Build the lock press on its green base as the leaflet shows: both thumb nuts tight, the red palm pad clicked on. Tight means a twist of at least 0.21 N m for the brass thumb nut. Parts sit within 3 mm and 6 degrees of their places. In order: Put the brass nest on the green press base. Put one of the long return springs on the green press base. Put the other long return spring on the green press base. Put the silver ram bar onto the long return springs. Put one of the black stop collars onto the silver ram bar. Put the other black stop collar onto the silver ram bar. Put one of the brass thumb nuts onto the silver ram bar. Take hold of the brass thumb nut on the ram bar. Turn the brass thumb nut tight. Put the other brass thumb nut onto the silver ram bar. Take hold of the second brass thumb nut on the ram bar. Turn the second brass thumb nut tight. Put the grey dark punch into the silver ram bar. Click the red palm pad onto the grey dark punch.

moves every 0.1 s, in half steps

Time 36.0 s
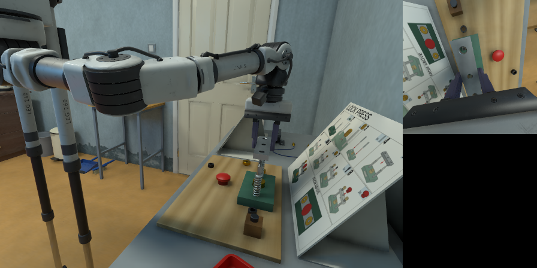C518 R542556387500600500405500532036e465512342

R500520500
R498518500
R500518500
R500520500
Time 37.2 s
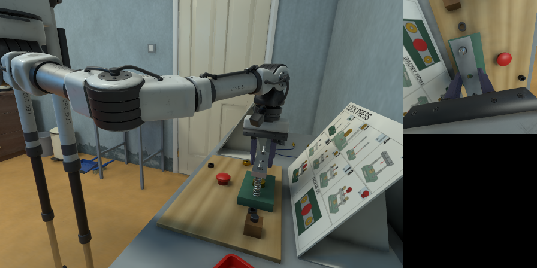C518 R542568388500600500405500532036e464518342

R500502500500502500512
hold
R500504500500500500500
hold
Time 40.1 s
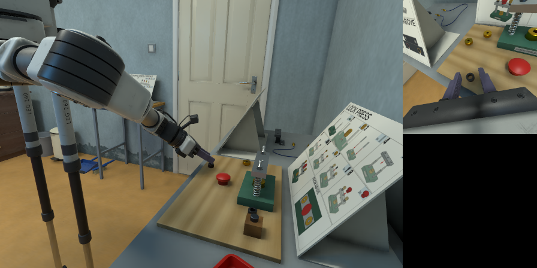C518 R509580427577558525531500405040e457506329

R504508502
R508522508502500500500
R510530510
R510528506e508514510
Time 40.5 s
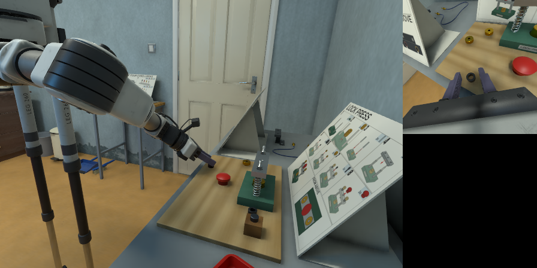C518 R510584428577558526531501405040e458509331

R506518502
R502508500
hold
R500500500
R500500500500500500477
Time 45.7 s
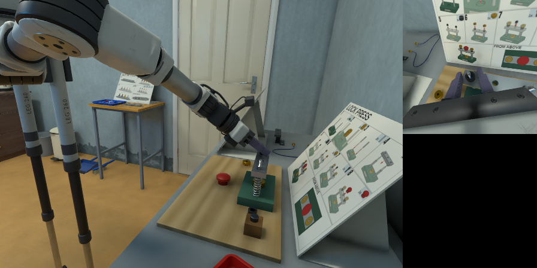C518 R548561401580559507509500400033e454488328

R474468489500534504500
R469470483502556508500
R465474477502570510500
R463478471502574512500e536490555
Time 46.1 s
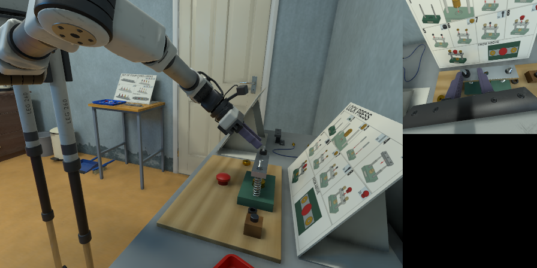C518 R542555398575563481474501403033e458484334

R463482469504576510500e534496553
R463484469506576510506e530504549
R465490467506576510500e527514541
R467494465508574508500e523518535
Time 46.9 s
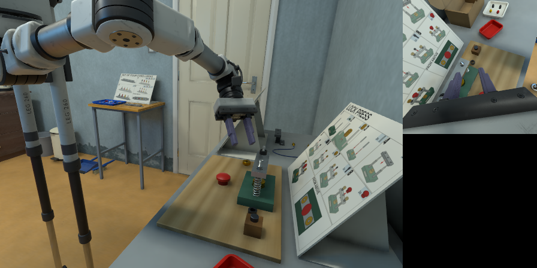C518 R528552383515575435403500477039e467483350

R477508471510572502500e507492522
R481508473512572500500e503488516
R483508475512574498500e502502506
R485508478510574496500
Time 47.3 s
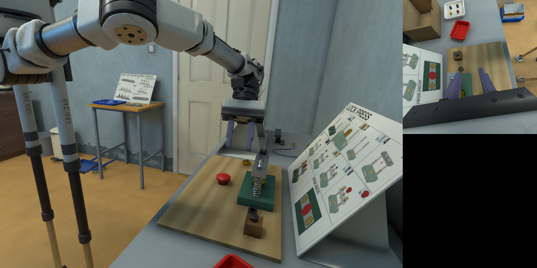C518 R523553378482580442404500530039e468481354

R485512478510574496500
R487514478510572494500
R491514480508572492500
R493514480506572492500
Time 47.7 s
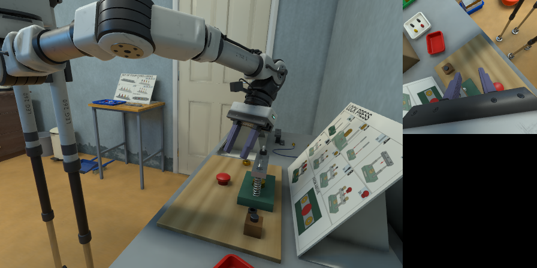C518 R521556373460584464433500574039e468488349

R495516482506572492500
R499516482506574492500e483516463
R501518482504574490500
R503518482500572490500
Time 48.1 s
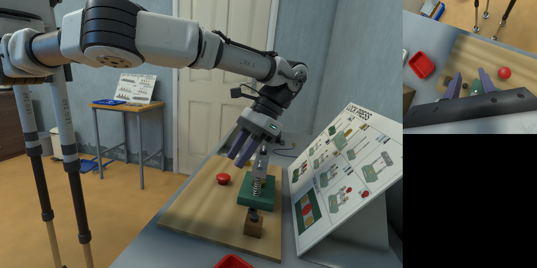C518 R520559369453588491480499598039e464492341

R503520482500572490500
R507520480500574490500e468506451
R507520480498574490500
R509520482496572490500
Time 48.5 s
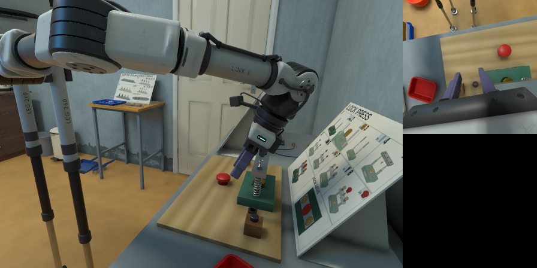C518 R521564366461591514533500594039e458494331

R511522482494572490500
R513524480494574492500e463498459
R515526480492574492500e467492465
R517528481492574494500e469494469
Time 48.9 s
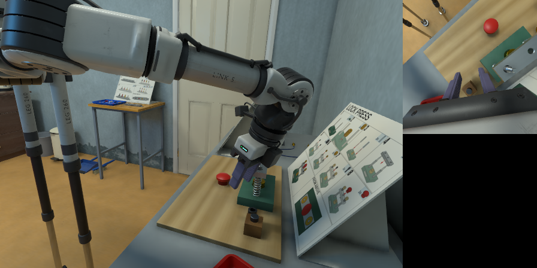C518 R524569362478594526576501565039e451494323

R519530483492572494500e471496473
R520532487490572496500e481492483
R522532493488574498500
R524530501488574498500
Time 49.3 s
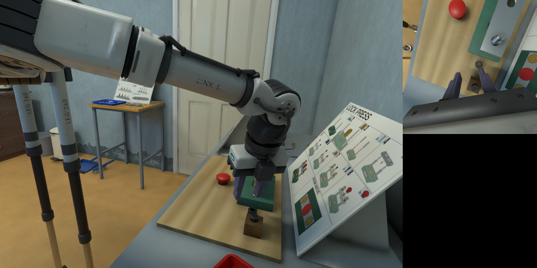C518 R527574359493596527597501524039e447493319

R526530511490572500500
R525526519490570502500e517480521
R519518523492558502500e517476523
R513510518494542500500e513480518
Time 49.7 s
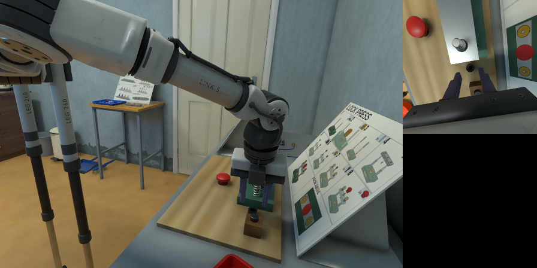C518 R533581363505598518595501469039e450490322

R506504510498522500500
hold
R500500500
hold
R500502500
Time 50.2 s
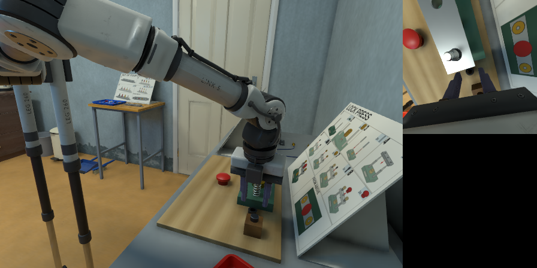C518 R533581364507598517592501460039e450489324

R500512500498500500500
R498524500
R498530502
R500528500
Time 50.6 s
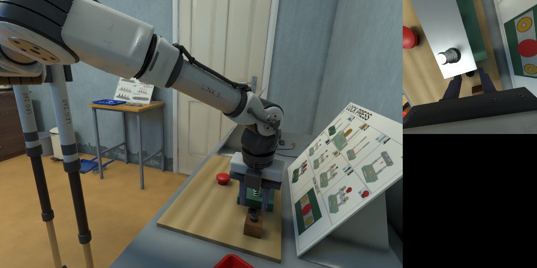C518 R533584364507598516591501460039e451491324

R500524500
R500518500
R500510500
hold
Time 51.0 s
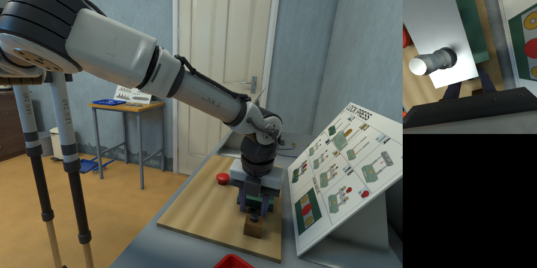C518 R533589364507598516592500460039e452493324

hold
R500498500500500500477
hold
R500500500
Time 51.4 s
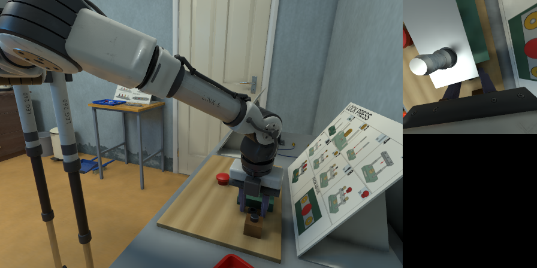C518 R533589364507598516592500460039e452493324

hold
hold
hold
hold
hold
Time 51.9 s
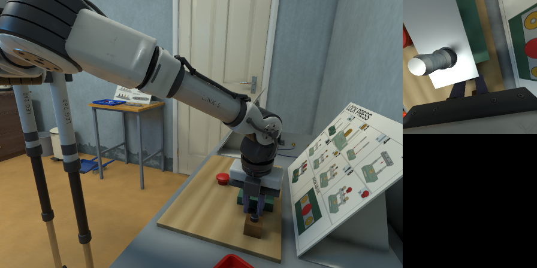C518 R533589364507598516592500460021e452493324

R498486498500492500495
R496472496500480500500
R494466490500458502500e494488498
R490470486500438502500
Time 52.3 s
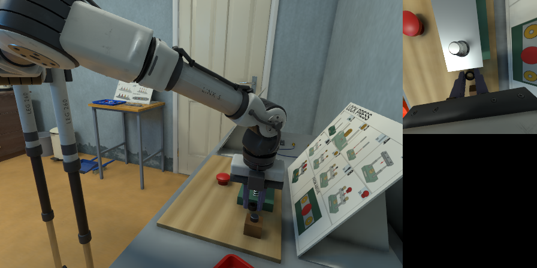C518 R532584362503599517598501480021e451492323

R490472486500426500500
R490474490500424500500
R492474492500424500500e508504506
R492476494500424502500e512498512
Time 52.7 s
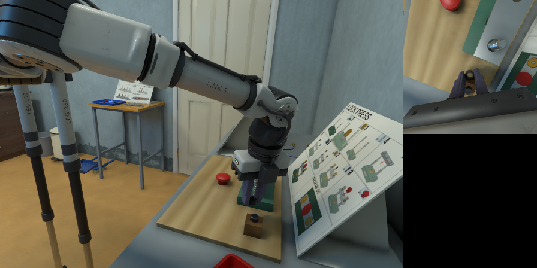C518 R530578360493598516594501534021e451494323

R496474496500424500500e510496512
R496474498500424500500e514498514
R498476500500424500500e512498514
R498476500500424500500e515496516
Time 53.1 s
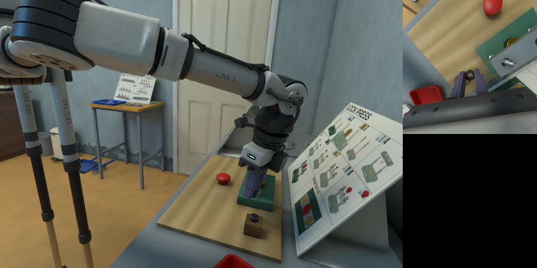C518 R530573360486598511562500579021e453493326

R498478502500424500500e513492516
R500478504500424500500
R502478504498424500500
R502478504498424500500
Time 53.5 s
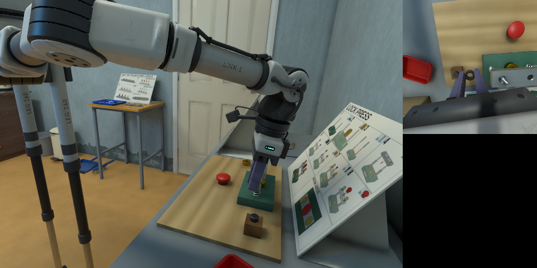C518 R530568360482598502511500599021e456492329

R502478506500424500500e510486514
R504478506500426500500e510484514
R504478508500426500500e508484512
R504482508500424500500e506490508
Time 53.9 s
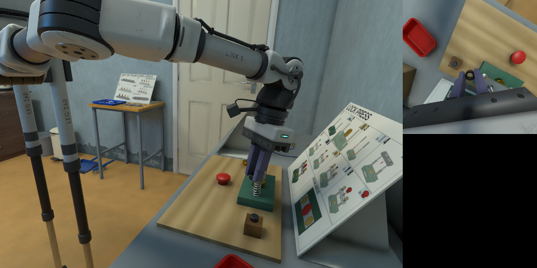C518 R531564362483598493458500591021e457489331

R506482508500424500500e502488506
R508480510500424500500e502488506
R508480512500424500500e500488504
R508482512500426500500e500490502
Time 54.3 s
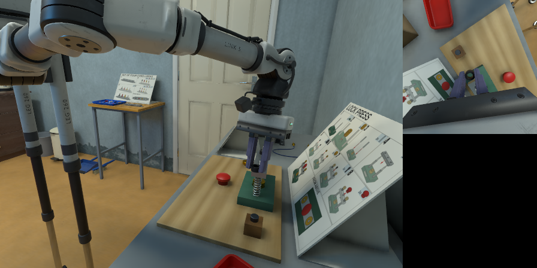C518 R532560364490598485416499555021e458487332

R508484514500426500500e498490500
R510482514500424500500e496490498
R509482516500424500500e496492498
R511482518500424500500e496492498
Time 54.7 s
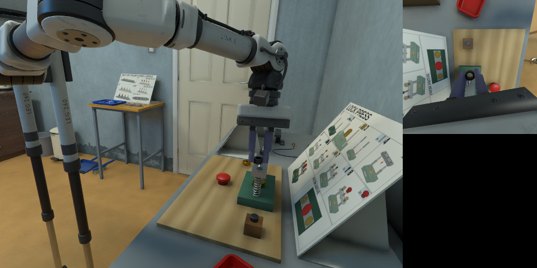C518 R534556367498598482400499503021e457485332

R511484520500424500500e496496496
R511486522500424500500e496496496
R511492526500426500500e498500498
R513494528500428500500e498502498
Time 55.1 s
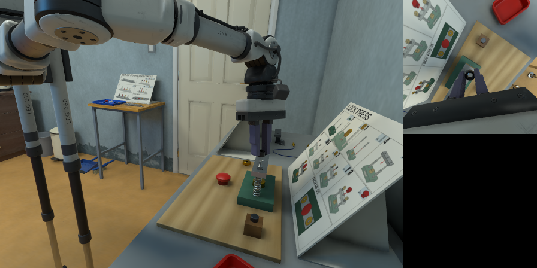C518 R537553372508598484413499451021e456484332

R511502522502438500500e498506496
R508510512502454500500
R504510504500476500500
hold
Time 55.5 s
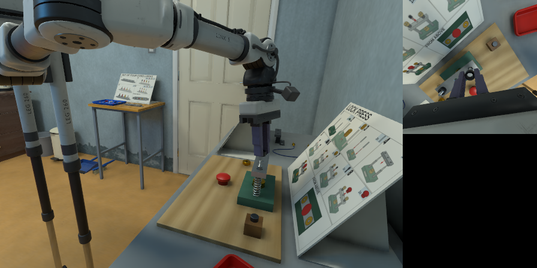C518 R538555374511599488430499429021e456486331

hold
R498500500500500500500
R500502500
R500508500
R502516498
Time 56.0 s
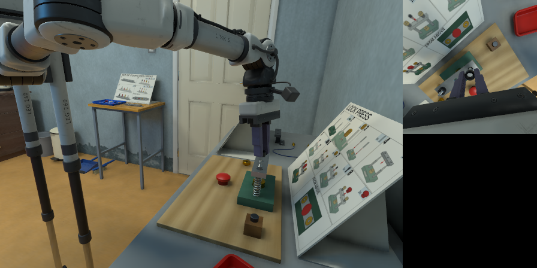C518 R538555375512599488430499428021e456486331

R502520498
R500520498
R500520500500500498500
R500520500
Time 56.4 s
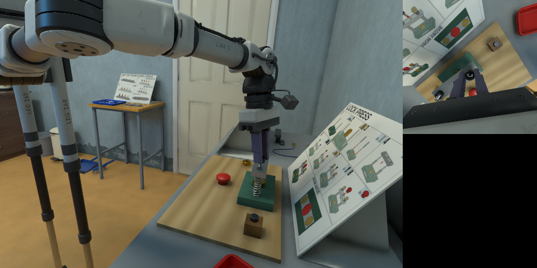C518 R538559374512599488430500428021e457488331

R500518500
R500518500
R500516500
R500514500
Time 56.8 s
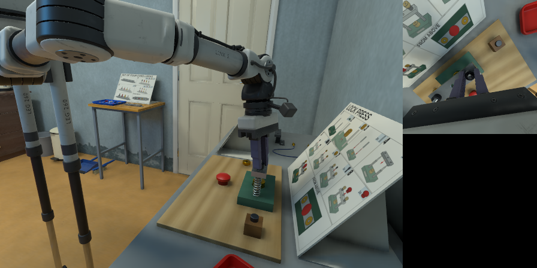C518 R538563374512599488430500428021e457491330

R500508500
hold
hold
R500502500500500500513
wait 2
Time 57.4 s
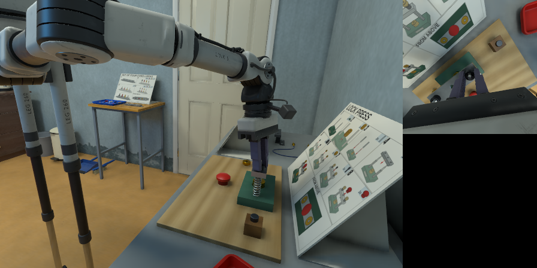C518 R538564374512598488430500428021e457491330

hold
hold
hold
R498492504e500488502
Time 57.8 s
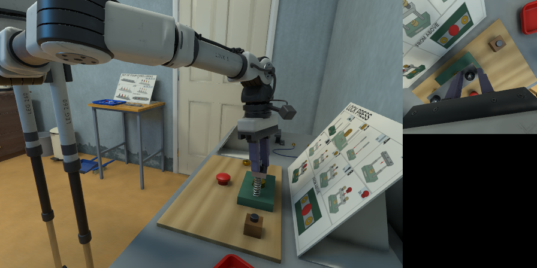C518 R538564374512598488430500428034e457491330

R494476510500498502500e496478502
R485470532502492502500
R476482567504484504500
R475504599504476506513
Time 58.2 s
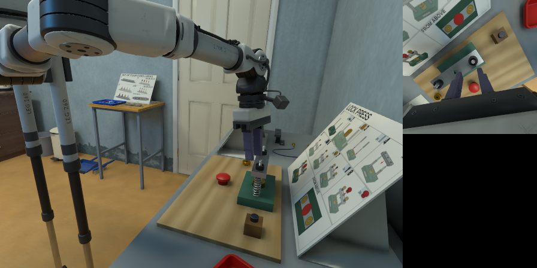C518 R534560384511599490436500423034e457488332

R480524615506470506500e535514545
R488538620506466508500e542522559
R496544620506464508500e546532569
R504548618506464510500e546544577
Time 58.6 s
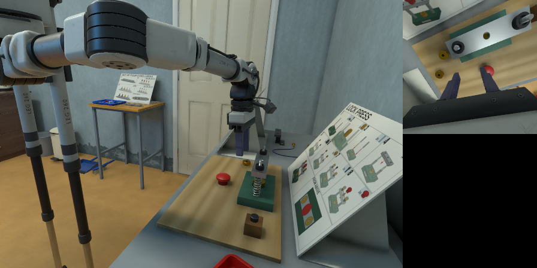C518 R532568409507600496457500410047e466493343

R512552614506466510500e545546589
R525552607504468508500e541546599
R537548595504470506500e533546601
R542538571502478504500e525538593
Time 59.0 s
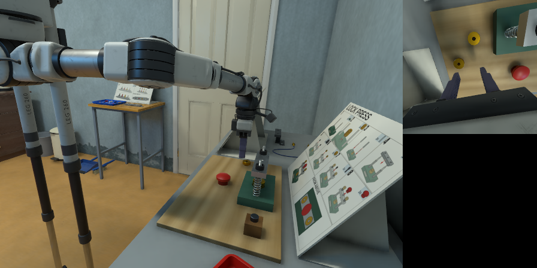C518 R538578430500600500479500402047e474503364

R539526543502486502500e514524570
R527514519502492500500
R516504504
hold
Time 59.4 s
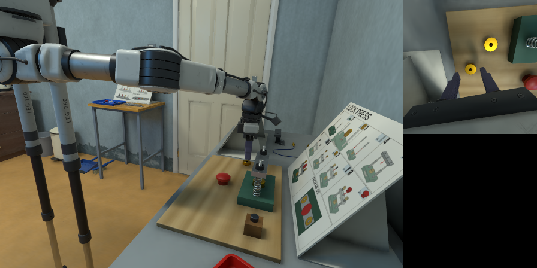C518 R543581434499600500483500401047e476506374

hold
hold
hold
R500512498498502500500
R498524498498506500500
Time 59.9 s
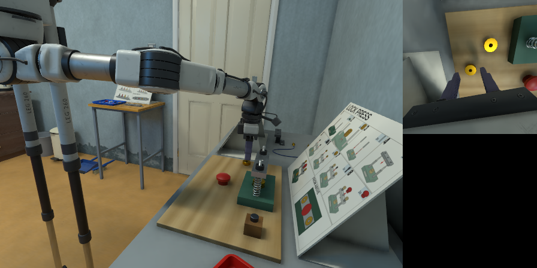C518 R543583434500600500482500402047e476507374

R498530498
R500530498
R500526500500502500500
R498518500
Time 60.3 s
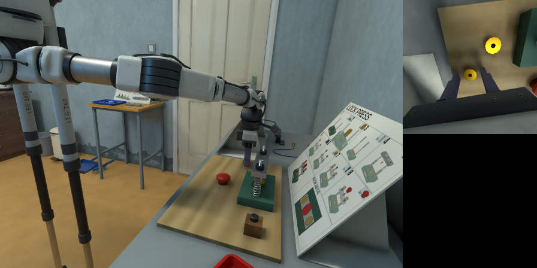C518 R542588434500600500480499402047e476510375

R500508500
hold
hold
R500500500500500500476
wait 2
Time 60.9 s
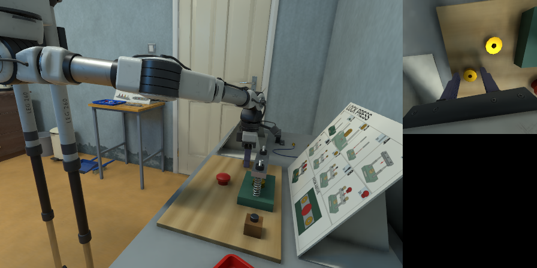C518 R542589434500600499480499402047e476511375

hold
hold
hold
hold
R500500500500500500493
hold
R500500500500500500504
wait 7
